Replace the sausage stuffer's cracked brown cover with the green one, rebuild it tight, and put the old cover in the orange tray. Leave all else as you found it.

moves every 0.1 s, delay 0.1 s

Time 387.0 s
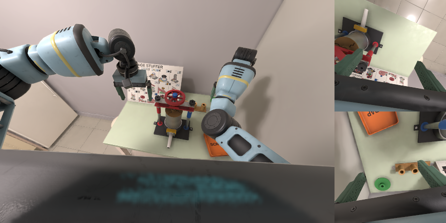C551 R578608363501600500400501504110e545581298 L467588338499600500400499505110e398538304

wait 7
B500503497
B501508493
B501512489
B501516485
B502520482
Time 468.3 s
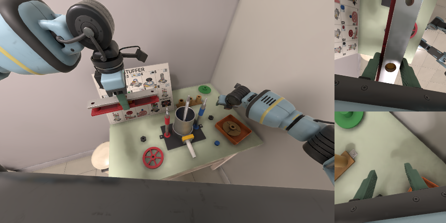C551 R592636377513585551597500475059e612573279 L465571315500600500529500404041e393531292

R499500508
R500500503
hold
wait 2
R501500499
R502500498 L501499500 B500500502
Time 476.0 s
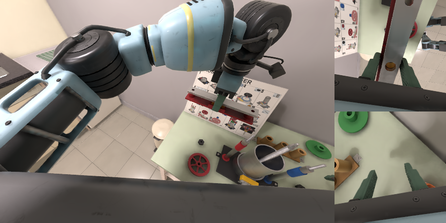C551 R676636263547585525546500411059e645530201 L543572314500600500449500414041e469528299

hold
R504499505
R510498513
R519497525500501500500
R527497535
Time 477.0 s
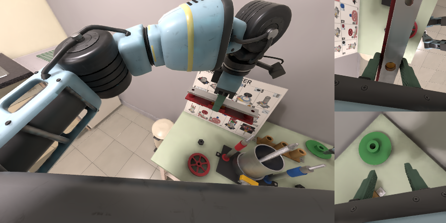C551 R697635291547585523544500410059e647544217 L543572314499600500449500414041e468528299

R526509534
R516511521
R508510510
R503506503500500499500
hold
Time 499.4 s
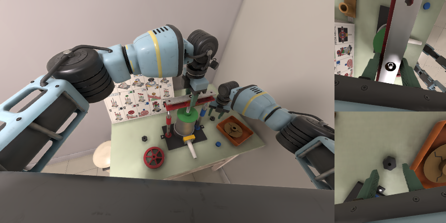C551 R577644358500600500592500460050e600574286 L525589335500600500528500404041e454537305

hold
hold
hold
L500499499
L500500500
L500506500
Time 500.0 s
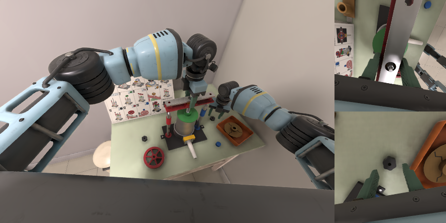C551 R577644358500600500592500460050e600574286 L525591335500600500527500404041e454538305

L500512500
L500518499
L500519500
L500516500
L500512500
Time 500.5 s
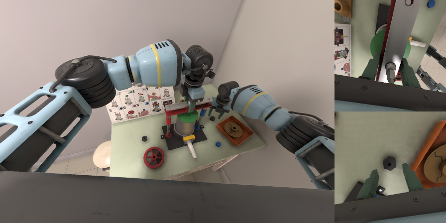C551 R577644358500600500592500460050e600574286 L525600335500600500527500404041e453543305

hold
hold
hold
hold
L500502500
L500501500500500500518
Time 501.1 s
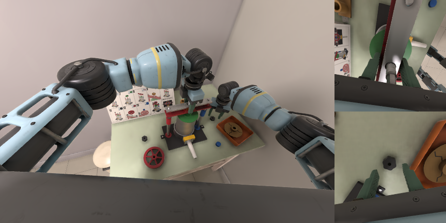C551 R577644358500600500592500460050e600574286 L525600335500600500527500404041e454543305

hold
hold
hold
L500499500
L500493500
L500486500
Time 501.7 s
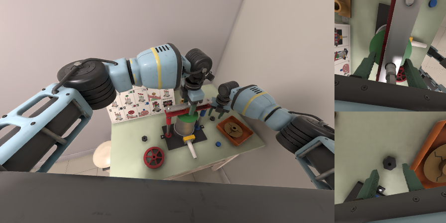C551 R577644358500600500592500460050e600574286 L525600335500600500527500404059e454544305

L500476500
L498470499500499500491
L491467497500494500500
L481468495500487500500
L469472494500480500500
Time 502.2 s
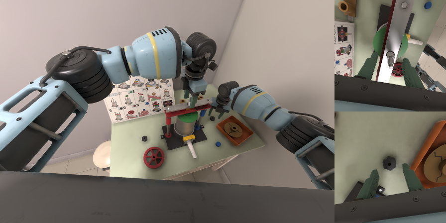C551 R576644358500600500592500460050e600574286 L522586334500600500533500406050e449535305

L461476491499475500500
L457483490499472500500
L454490489499470501500
L454500489499469501500e453495495
L455508490500470500500
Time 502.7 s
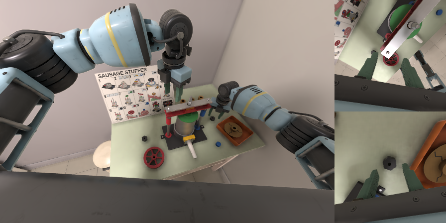C551 R577644358500600500592500460050e600574286 L501576329500600500574500433050e425530304

L457518490500471500500
L459526490499473500500
L463537491499476501500
L467546493499478501500
L474551494500482500500
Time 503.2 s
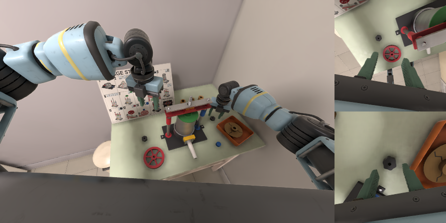C551 R577644357500600500592500460050e601574286 L479590323500600500597500476050e404538299

L478556495500486500500
L483560496500489501500
L487561498500491501500e494527495
L491561499500494500500e498526496
L494558499500496500500
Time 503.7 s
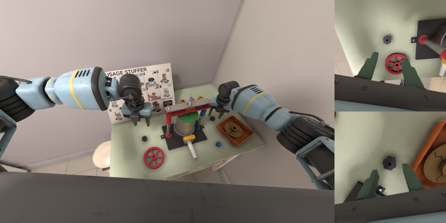C551 R577644358500600500592500460050e600574286 L470618321499600500600501498050e398550296

L497551498500498500500
L499538500
L499525501
L499515500
L500507499
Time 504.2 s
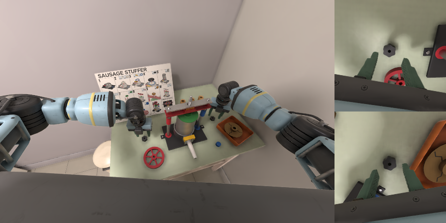C551 R576644358500600500592500460050e600574286 L468642321500600500600500501050e400562295

L500502500500499500500
hold
hold
R500506501 L500506500
R500513502 L499513501
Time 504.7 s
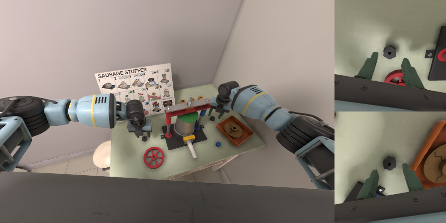C551 R577644358500600500592500460050e600574286 L468644321500600500600500502050e400563295

R500519502 L499519501
R500520502 L499520501
R499516501 L500517500
R500510500 L500511500
R500505500 L500505500
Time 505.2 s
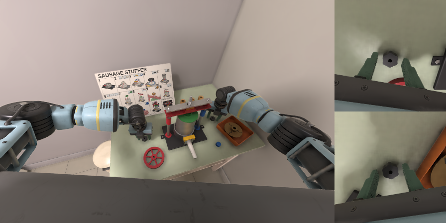C551 R576653358500600499592500460050e596577287 L467652321500600499600500502050e401568294

hold
hold
R500500500500500500460 L500500500500500500460
R500500500500500500460 L500500500500500500460
R500500500500500500460 L500500500500500500460
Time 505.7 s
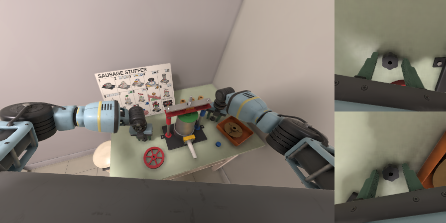C551 R576654359500600500592500460039e595578287 L467654321500600500600500502040e402568294

R500500500500500500467 L500500500500500500467
hold
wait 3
R500493500 L500493500e498493502
R500485500 L500484500
R501472500 L501469501
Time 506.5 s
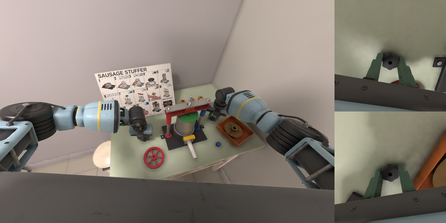C551 R576652358500600500592500460032e597577287 L468651321500600500600500502032e401566294

R500460500500499501500e515481500 L502457500500498500500
R498449499500498501500e517476501 L505446501500494500500
R497443498499497500500 L509442501500490500500
R495440496499494500500 L513441502499485500500
R492439496500492500500 L516443503499482500500e509473508
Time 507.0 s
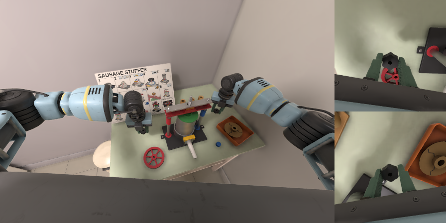C551 R576631358500600500593500463032e603568287 L470629322500600500599500510032e399556296

R490442494500489500500 L519449503499478500500e514474509
R487443492500486500500 L522451504500475500500
R484448490499483500500 L524456505500472500500
R480452488499480500500 L526459505500470500500
R476457487500477500500e497477505 L528464505500468500500
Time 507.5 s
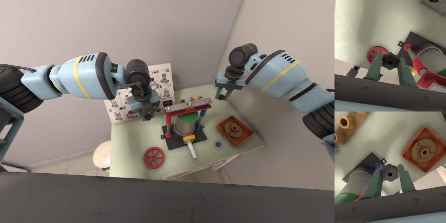C551 R568597354500600499599500488032e606554289 L482599324500600500583500556032e409541301

R473462485500474500500e497473504 L529468505500467500500
R471472483500471500500e496477504 L530473505499466500500
R470482482500470501500e496480503 L530477506500466500500
R473495484499473501500e496488502 L527486505500469500500
R479502488500479500500 L522493505500474500500
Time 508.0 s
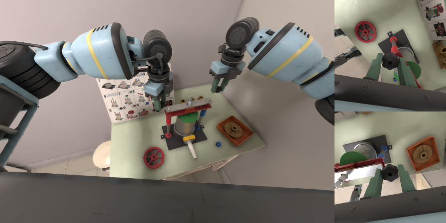C551 R554581345500600500592500538032e605542290 L497584327499600500536500593032e425533305

R486510492500487500500 L514503503500482499500
R493510496500493500500 L508507502500490499500
R498507499 L503506501500496500500
L501502500
R500500500
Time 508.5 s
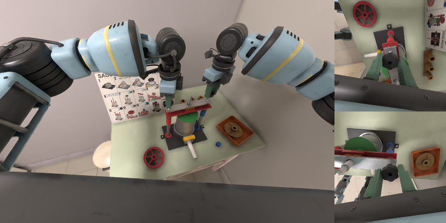C551 R549585342500600499584500554032e604544291 L503586328500600500513500599032e429534305

hold
hold
R500501500500497500500 L500501500500498500500
R500503500500494500500 L499503500500495500500
R500505499500492500500 L499505500500492500500
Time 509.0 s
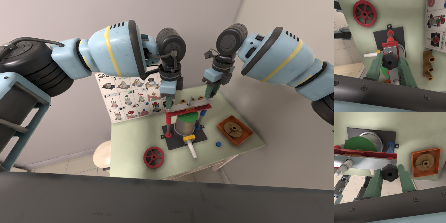C551 R548586342500600500582500557032e604544291 L503586328500600500511500599032e429534305

R500506499500491500500 L499507500500491500500
R500508499500494500500 L500508500
R500510500 L500509500500498500500
R500509500 L500509500
R500507500500504500500 L500507500500504500500
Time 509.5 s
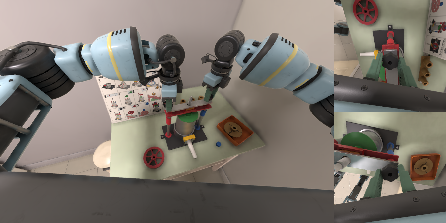C551 R548590342500600499577500564032e604546291 L502590328500600500501500600032e428535306

R500504500500523500500 L500504500500524500500
R500502500500544500500e500501500 L501503500500544500500
R500502500500555500500 L501503500500554500500
R500502500500557500500 L500503500500557499500
R500502500500557500500e500501500 L500503499500558499500
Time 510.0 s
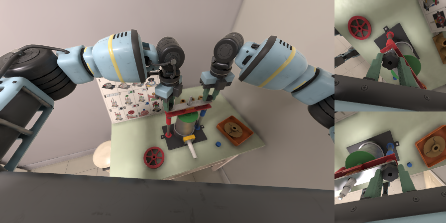C551 R548591342500600500600500496032e604548291 L502591328500600500569500573032e428537306

R500502501499557500500 L501503500500557500500
R501502501499557500500 L501503500500557500500
R501502500500557500500 L500503499500557499500
R501502500500557500500e501500500 L500503499500558499500
R501502500499558499500 L500503500500558499500
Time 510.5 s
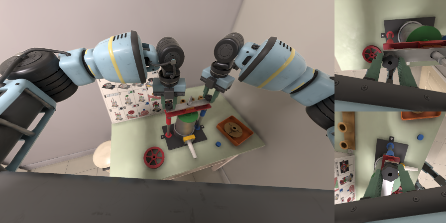C551 R548591342499600500547500412032e604548290 L502591328499600500597500478032e428539306

R501502500499558499500 L500503500500558499500e499500500
R501502500499558499500 L500503500500558499500
R501502500499557499500 L500503499500557499500
R501502500499557500500e500501500 L500503499500557499500
R501502499499557500500 L500503500500557499500
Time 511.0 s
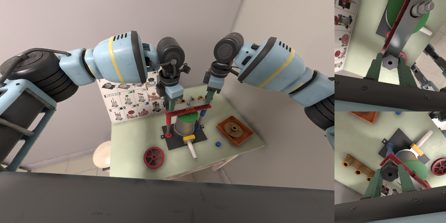C551 R548591342499600500456500410032e604549291 L502591328499600500539501408032e429539306

R501502499499557499500 L500503500500557499500
R501502499499558500500 L500502500500558499500
R501502499499557500500e500502500 L500502500500557499500
R501501499498557500500 L500502500500557500500
R500501499499557500500 L500502500500558500500
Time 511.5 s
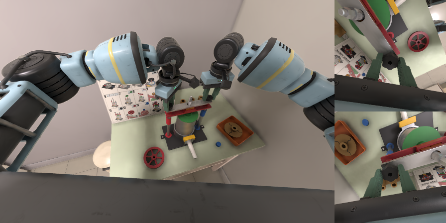C551 R548591342500600500400500503032e604550290 L502591328500600500433500426032e429540306

R500501499499558500500 L500502500500558500500
R500501499499557500500e500501500 L500502500500557499500
R500501499499556500500 L500502500500557499500
R500501499499557500500 L500502500500558499500
R500501500499557500500 L500502500500558499500
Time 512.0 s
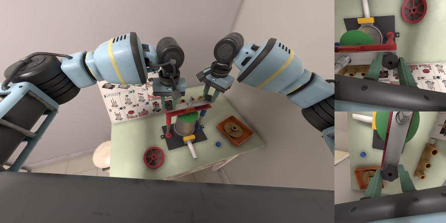C551 R548591342500600500453500588032e603552291 L502591328500600500402500521032e428541306

R500501500499557500500e500502500 L500502500500558499500e499499500
R500501499499557500500 L500502500500558499500
R500501500499553500500 L501502500500554499500
R500498500499534500500 L501499500500534499500
R500496500 L501497500500514499500
